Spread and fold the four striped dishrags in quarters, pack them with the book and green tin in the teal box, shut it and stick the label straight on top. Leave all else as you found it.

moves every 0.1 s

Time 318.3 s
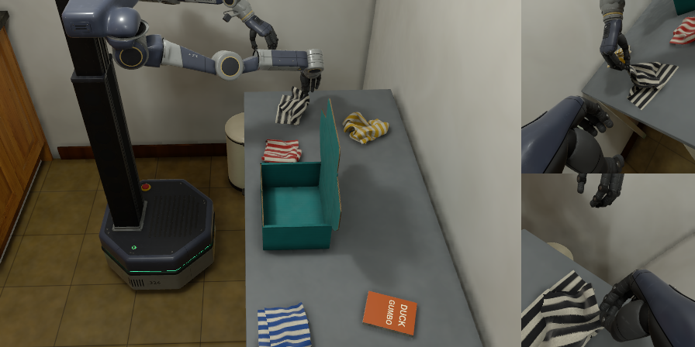C544 R541791666500600504503496600000t515543622i521556625m504554624r487552622l472553610e471730613 L501778717512599493413514547043t515482624i521425625m504424626r487424622l472422609e405742771

R498499498500500500500
hold
hold
R497500499
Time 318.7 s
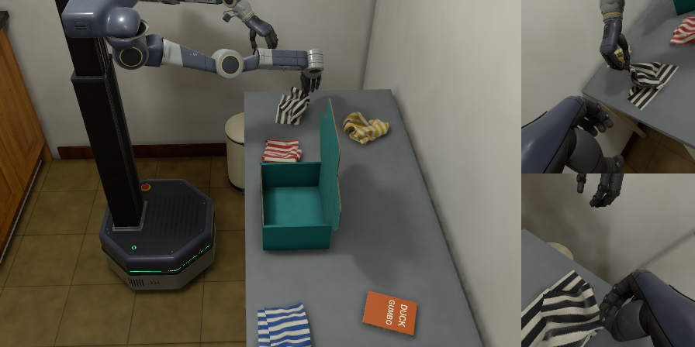C544 R541791666500600504503496600000t515543622i521556625m504554624r487552622l472553610e472729614 L501778717512599493413514548043t515482624i521425625m504424626r487424622l472422609e405742771

hold
hold
hold
R498499498500502500500
R498499498501504500500
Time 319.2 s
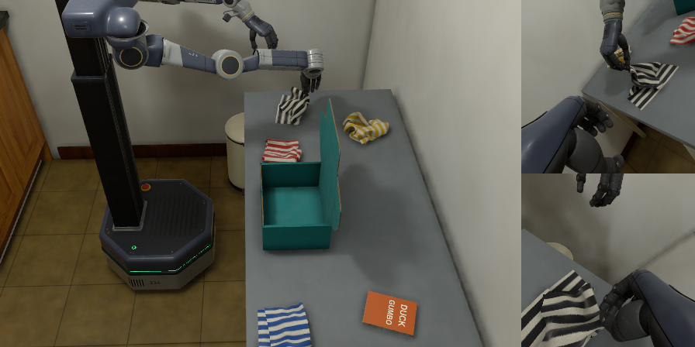C544 R541791666500600504504496600000t515543622i521556625m504554624r487552622l472553610e471730613 L501778717512599493413514547043t515482624i521425625m504424626r487424622l472422609e405742771

R499499498501507500500
R500499498501510500500
R501500498501512499500
R503500499501513499500
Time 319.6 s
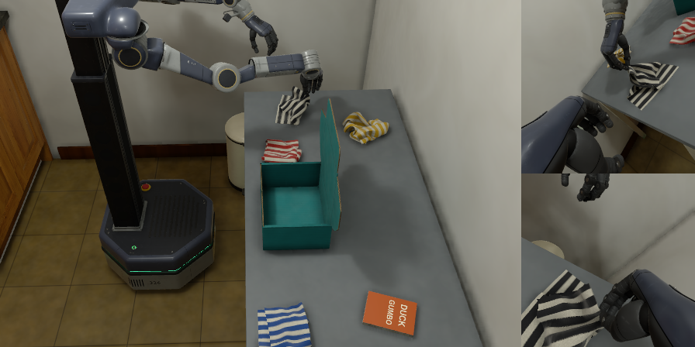C544 R542791666501600505518495598000t515543622i521556625m504554624r487552622l472553610e468739608 L501778717512599493413514547043t515482624i521425625m504424626r487424622l472422609e405742771

R503500499502514500500
R504501499502514500500e495510491
R505503499502514499500
R506503500502514499500
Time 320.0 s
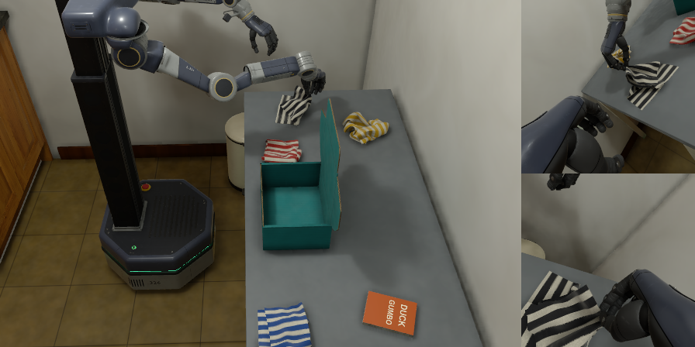C544 R544792666503600507539492592000t515543622i521556625m504554624r487552622l472553610e466745604 L501778717512599493413514547043t515482624i521425625m504424626r487424622l472422609e405742771

R507505500502514499500
R508507500502514498500
R508508500502514498500
R508508500503514498500
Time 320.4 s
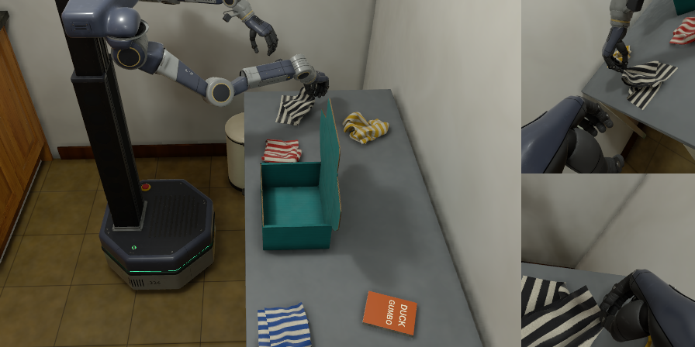C544 R548795666506599509558489581000t515543622i521556625m504554624r487552622l472553610e463749603 L501778717512599493413514547043t515482624i521425625m504424626r487424622l472422609e405742771

R507508500502514498500
R506509500502514498500
R506510500502514498500
R506510500501514498500
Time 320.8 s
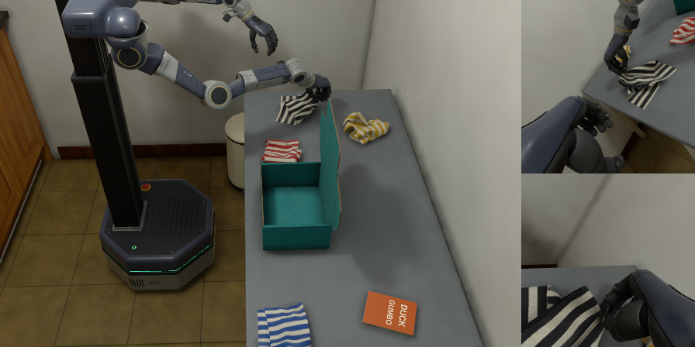C544 R552799667511599511574485566000t515543622i521556625m504554624r487552622l472553610e461752604 L501778717512599493413514547043t515482624i521425625m504424626r487424622l472422609e405742771

R504510499501512499500
R503508499501510499500
R502506500500508499500
R501504500500505499500
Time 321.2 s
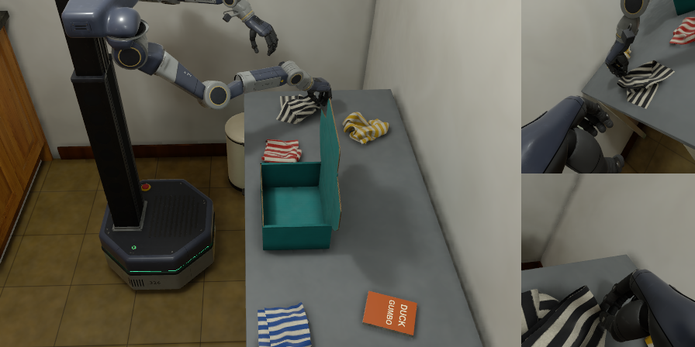C544 R554803667514599509583483553000t515543622i521556625m504554624r487552622l472553610e460753606 L501778717512599493413514547043t515482624i521425625m504424626r487424622l472422609e405742771

hold
R499500498500501499500
hold
R499499499
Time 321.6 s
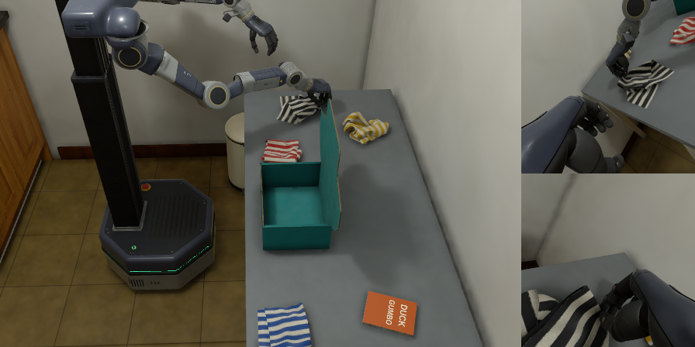C544 R555804667515598509584482551000t515543622i521556625m504554624r487552622l472553610e459753606 L501778717512599493413514547043t515482624i521425625m504424626r487424622l472422609e405742771

hold
Rt501508497
R499499499t501506498i500493498l500501500
R501498500t501500500i500498499m500502500r500504500l500504500
R502498501t500490502i500506500m500508501r500508499l500508500
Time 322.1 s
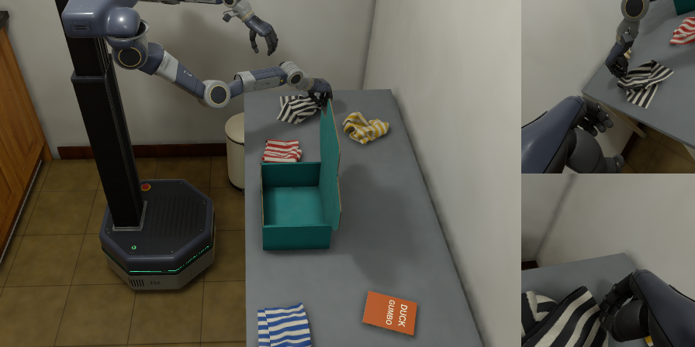C544 R555804667515598509584482551000t515542622i521556625m504556624r487554622l472556610e460753607 L501778717512599493413514547043t515482624i521425625m504424626r487424622l472422609e405742771

R502497501t500493502i500503500m500504501r500507500l500506500
R502497502t500485502i500511500m500510501r500509500l500508500
R503497502t500494501i500504501m500503501r500504500l501504500
R502498501t500490500i500509500m500508500r500510500l500508500
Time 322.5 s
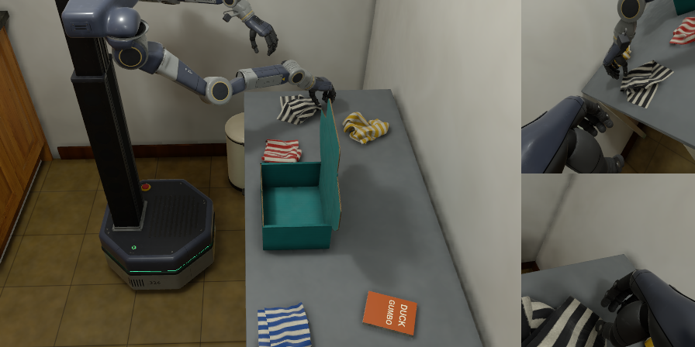C544 R557803668515598509584482551020t515529625i521565626m504564626r487563621l472564610e461751608 L501778717512599493413514547043t515482624i521425625m504424626r487424622l472422609e405742771

R502498500t500493500i500507500m500507500r500510500l501509500
Rl500509500
R499498500t500497500
hold
hold
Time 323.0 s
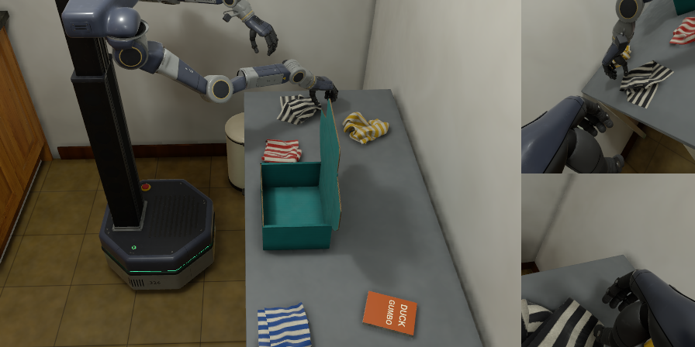C544 R558803669515598509584482551033t515523624i521571625m504571625r487572621l472574610e462750609 L501778717512599493413514547043t515482624i521425625m504424626r487424622l472422609e405742771

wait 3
R498499498
hold
hold
R498499499
hold
R498497499500501501500t500499500i500501500m500501500l500501500
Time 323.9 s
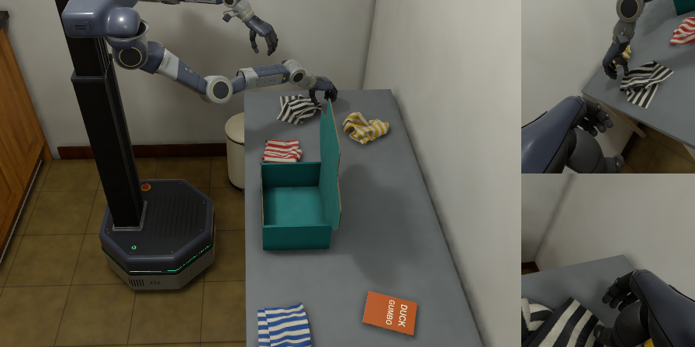C544 R557803668515598509584482551033t515523624i521571625m504571625r487572621l472574610e462750609 L501778717512599493413514547043t515482624i521425625m504424626r487424622l472422609e405742771

R498493499500502501500
R497488498500504501500t500497500i500503500m500503500r500503500l500503500
R495483497499506502500
R494481496499508502500t500496500i500503500m500503500r500503500l500503500
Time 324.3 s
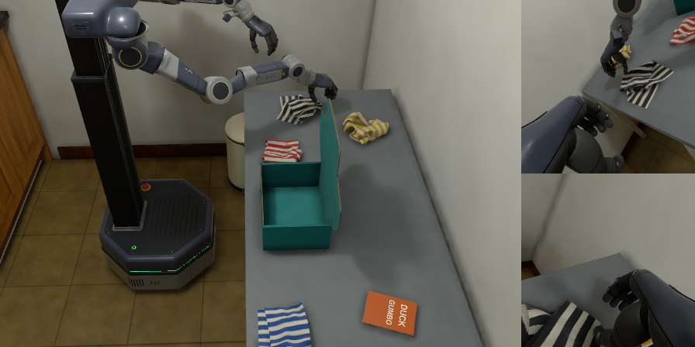C544 R556798668513599507587485546038t515520624i521574625m504574625r487575621l472577610e462750608 L501778717512599493413514547043t515482624i521425625m504424626r487424622l472422609e405742771

R492484494499511502500
R489489493499512503500e499502495
R486492492499513503500
R483495490499514502500
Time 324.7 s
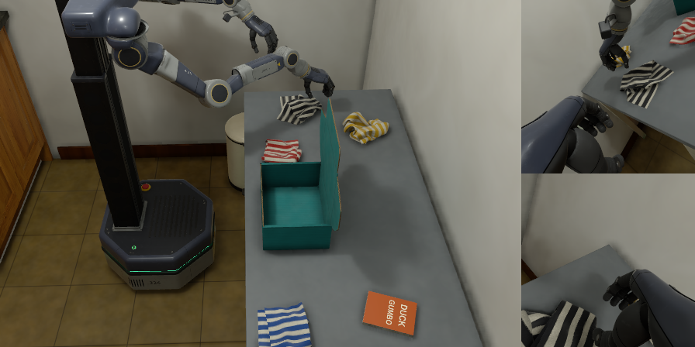C544 R552793665511599504595489530043t515518624i521575625m504575625r487576621l472578610e460752606 L501778717512599493413514547043t515482624i521425625m504424626r487424622l472422609e405742771

R481496489500515502500
R479497488500515502500
R478497488499515502500
R477497488499515502500
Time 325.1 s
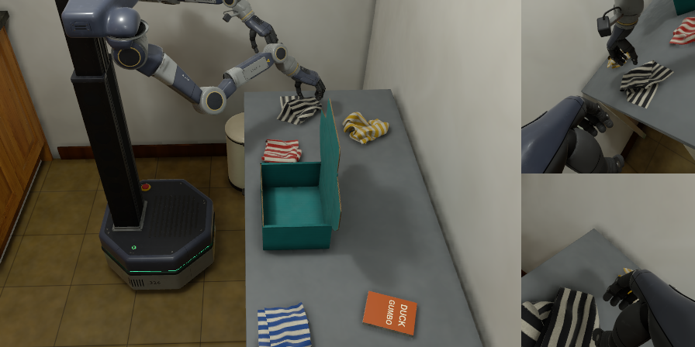C544 R543792660509600501599491507043t515518624i521575625m504575625r487576621l472578610e456758604 L501778717512599493413514547043t515482624i521425625m504424626r487424622l472422609e405742771

R477498489500515502500
R478500489500515502500
R479503489500515502500
R479506490500514502500
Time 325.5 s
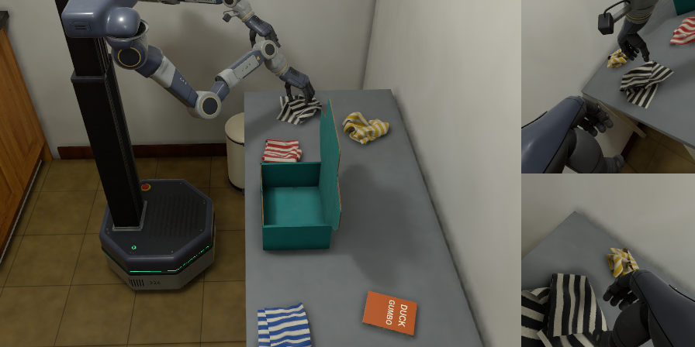C544 R533792656507600500598493484043t515518624i521575625m504575625r487576621l472578610e451762604 L501778717512599493413514547043t515482624i521425625m504424626r487424622l472422609e405742771

R479511490500514502500
R481514490500514502500
R483515492500512502500
R485514494500510501500
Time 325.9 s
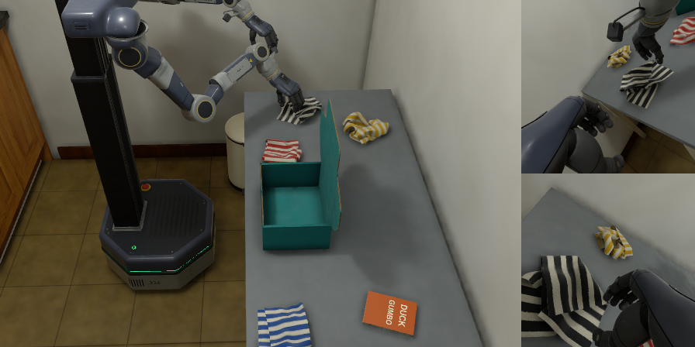C544 R525798652504600499593496464043t515518624i521575625m504575625r487576621l472578610e446766605 L501778717512599493413514547043t515482624i521425625m504424626r487424622l472422609e405742771

R489510495500507501500
R492507496500504501500
R496503497500502500500
hold
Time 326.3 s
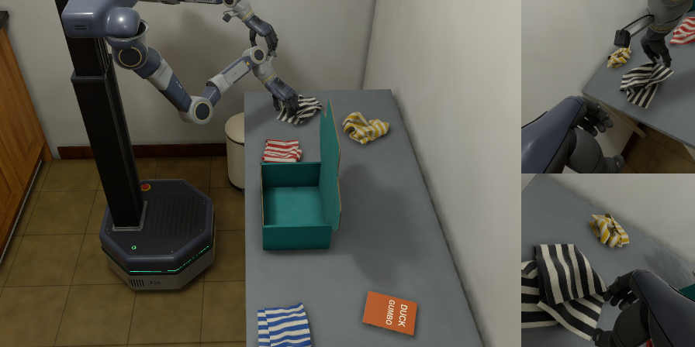C544 R522801651503600499590497457043t515518624i521575625m504575625r487576621l472578610e444768605 L501778717512599493413514547043t515482624i521425625m504424626r487424622l472422609e405742771

hold
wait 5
R500502499
R501504499
R501506499
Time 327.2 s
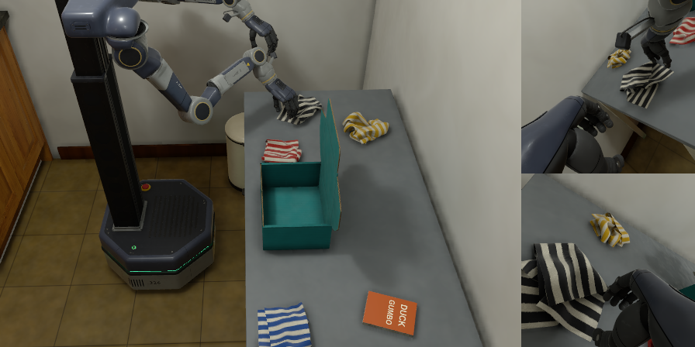C544 R522803650503600499590497457043t515518624i521575625m504575625r487576621l472578610e444768605 L501778717512599493413514547043t515482624i521425625m504424626r487424622l472422609e405742771

R500507499
R500508498
R500508499
R499508499
